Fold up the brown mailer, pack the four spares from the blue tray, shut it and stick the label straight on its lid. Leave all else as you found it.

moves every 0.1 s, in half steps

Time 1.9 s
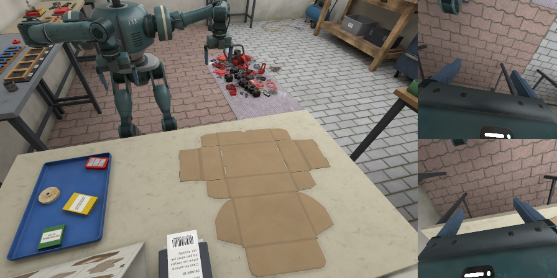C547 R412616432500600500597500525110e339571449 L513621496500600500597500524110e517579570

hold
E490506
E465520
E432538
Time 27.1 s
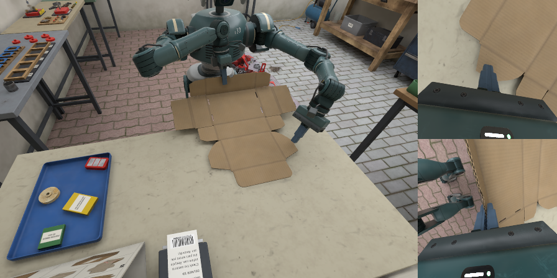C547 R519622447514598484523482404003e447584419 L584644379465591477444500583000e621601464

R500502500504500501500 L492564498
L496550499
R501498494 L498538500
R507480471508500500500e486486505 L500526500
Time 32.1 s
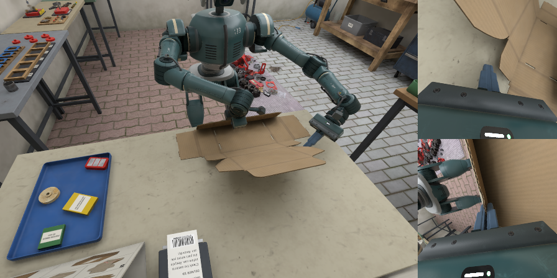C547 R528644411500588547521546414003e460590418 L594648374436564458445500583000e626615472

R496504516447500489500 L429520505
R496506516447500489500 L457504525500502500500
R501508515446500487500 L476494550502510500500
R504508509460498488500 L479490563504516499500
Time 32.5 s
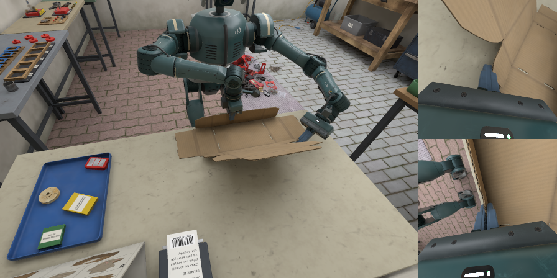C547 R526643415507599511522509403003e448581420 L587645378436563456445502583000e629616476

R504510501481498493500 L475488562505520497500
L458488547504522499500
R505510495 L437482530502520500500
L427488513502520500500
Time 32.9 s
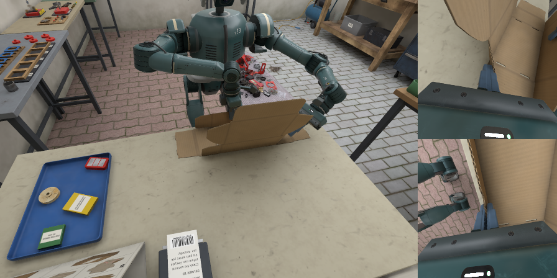C547 R526643415509600504522502402003e447580420 L579641388431564466456500590000e632615479

L424498498500522500500
L440514483500522500500
L453528474500518500500
L463534473500516500500
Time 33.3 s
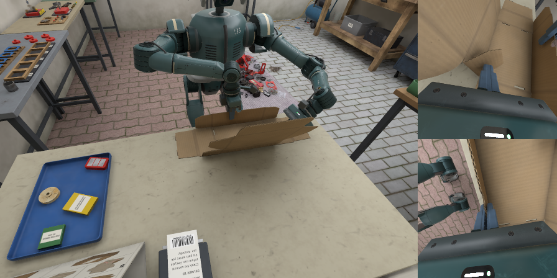C547 R526643415509600503522501402003e447580420 L567642386427564476469500595000e624616470

L476536473500512500500
L503514503500508500500
L532484545
L555470569
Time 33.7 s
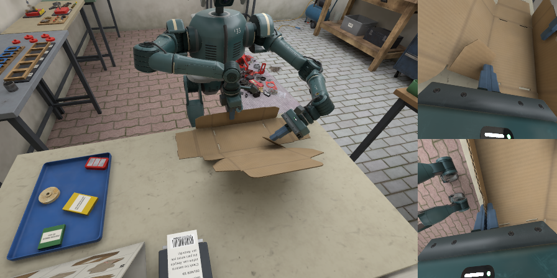C547 R526643415509600503522501402003e447580420 L566645387425564482477501597000e623617470

L560472574
L564482575502500500500
L566492576e553484577
L561502579
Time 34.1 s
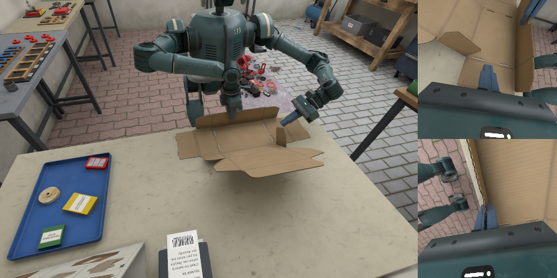C547 R527643415510599503522501403003e447580420 L579641404426564482476500597000e636615486

L551508585
L538514589
L520516593
L491518586
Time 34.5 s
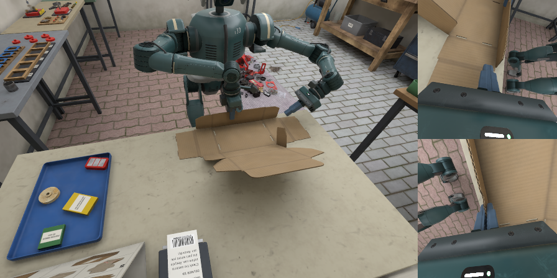C547 R527643415510599503522501402003e447580420 L587643423426564481476500597000e645612506

L463518575
L441514541
L427510503
L451506465
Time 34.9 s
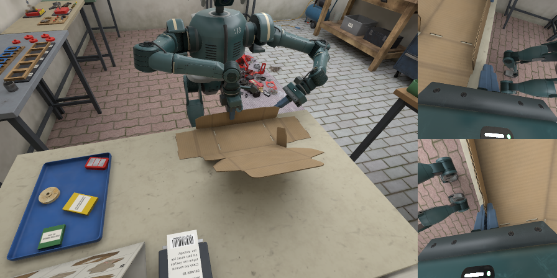C547 R527643415510599503522501402003e447580420 L576646433426564482476500597000e646612512

L494502439
L503502427
L485502424
L459502439
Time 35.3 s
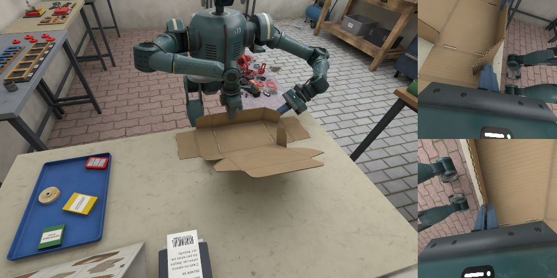C547 R527643415510599503522501402003e447580420 L573647419425564482477500597000e641617498

L441500453
L433500480e481504460
L436500503e491500479
L445500522
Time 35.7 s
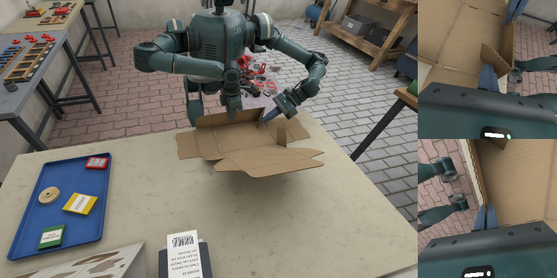C547 R527643415510599503522501402003e447580420 L560646414426564482477500597000e637618489

L454500528
L472502524
L484502515
hold
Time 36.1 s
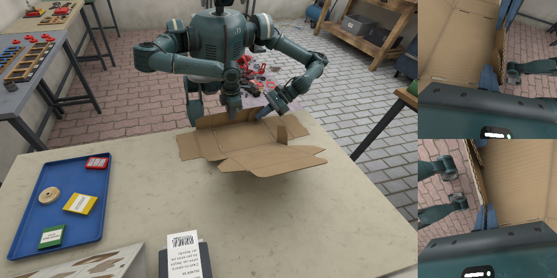C547 R526643415509600503525501403003e447580420 L554646418426564481476500597000e637618489

hold
L526492486
L558480473
L583482487
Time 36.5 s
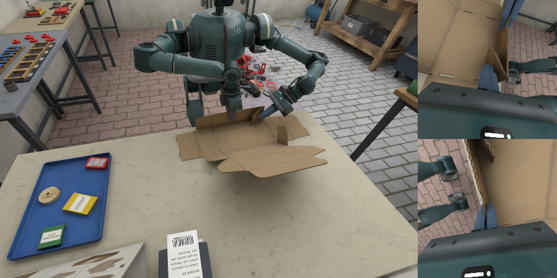C547 R527643415510599503524501403003e447580420 L560644415426564482476500597000e637617490

L586492517500498500500
L576502535497488503500
L557508545496476507500
L540512547495464513500
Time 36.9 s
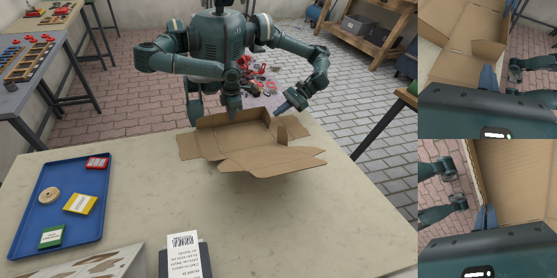C547 R527643415510599503524501403003e447580420 L576644421426562474468501595000e644614505

R500506500 L528512546492454515500
R500484500 L524512547492450517500
R500458500 L522514544492454517500
R500440500 L518520527496472509500
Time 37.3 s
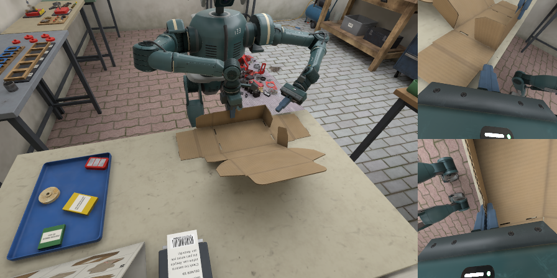C547 R527639415510599503523501403003e447579421 L581647432433551446437500578000e647604529

R500442500 L511526505499490504500
R500466500 L505520481
L500508465500500500500
L498500456
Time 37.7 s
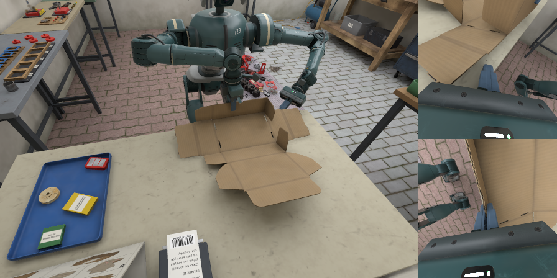C547 R527631415510599503523500403003e446575421 L583650429435550443434500575000e647606528

R500504500 L497498460
R500526500 L498484475
R500548500 L495472488
R500560502e501520494 L483466492
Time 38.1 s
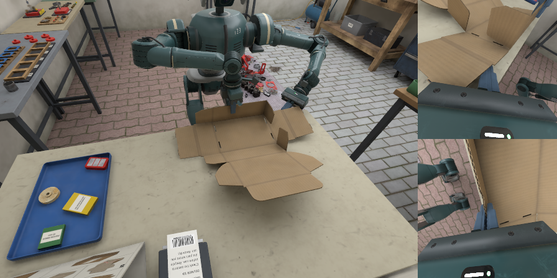C547 R527636415510599503522500403003e446577421 L582647423435550443434500575000e647609523

R498558501 L472468489
R498538501 L462472489
R498516501 L454476487
L454488487
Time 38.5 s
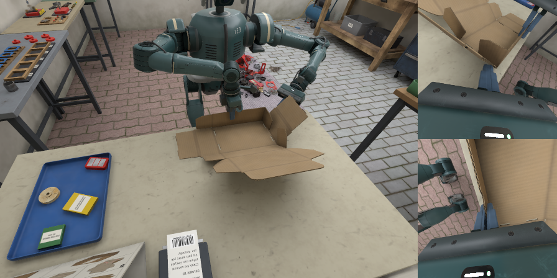C547 R527643415510599502522500402003e446580420 L575641421435550443434500575000e647610518

L459502492e497506470
L480506514e502494500
L508500537
L521494559
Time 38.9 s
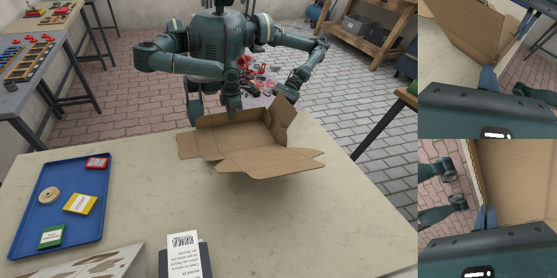C547 R527643415510599503523500403003e446580420 L571641424435550442433500575000e647609518

L517482564500502498500
L496464540507516487500
L477452509512530476528
L470456487515536471500
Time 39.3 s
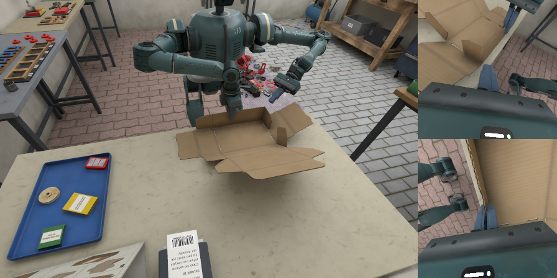C547 R527643415510599502523500403003e446580420 L570634432434558452442502582001e648604521

L470468478516538469500
L472480471516538469500
L473490467515536471500
L471508468514528477500
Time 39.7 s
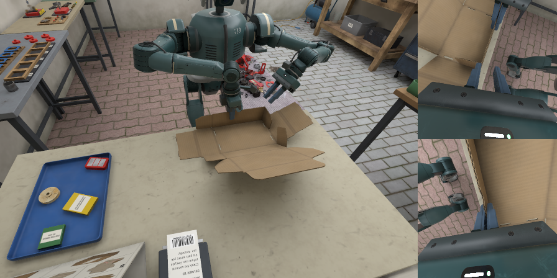C547 R527643415510599503523500403003e447580420 L564629427440577478468502595028e642608495

L470526472510520484500
L470542480
L470548489500502498500
L469552492
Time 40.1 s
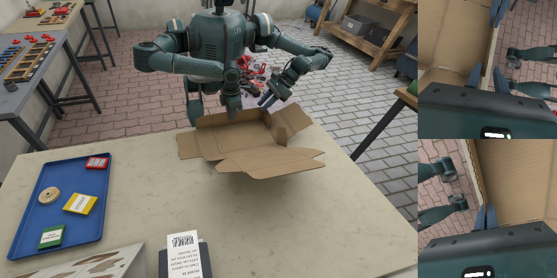C547 R527643415510599503523500403003e447580420 L558635422444582487477499597028e636610483

L471546493498500500472
L483530496
hold
hold
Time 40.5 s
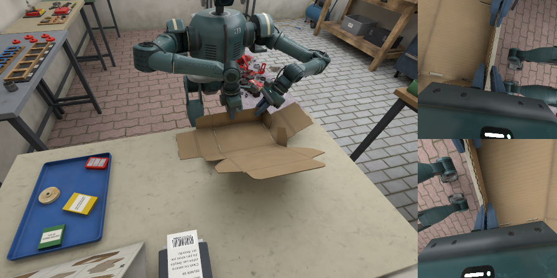C547 R527643415510599503523500403003e447580420 L553643421444582486477500597011e634613482

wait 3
L500500502502500500500
hold
hold
R500506498500500500515
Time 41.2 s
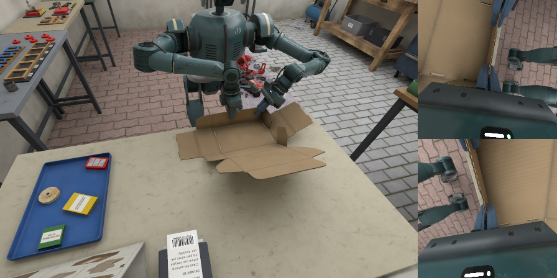C547 R527643415510599503523500403003e447580420 L553643421444582486476500597003e634613482

hold
hold
hold
hold
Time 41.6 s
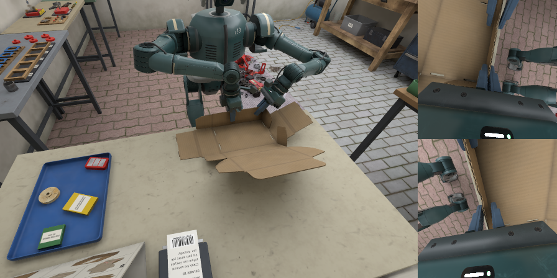C547 R527644415510599503523500403018e447580420 L553643421444582486476500597003e634613482

R500500500
R498476500
R493436496
R480424481500506492482
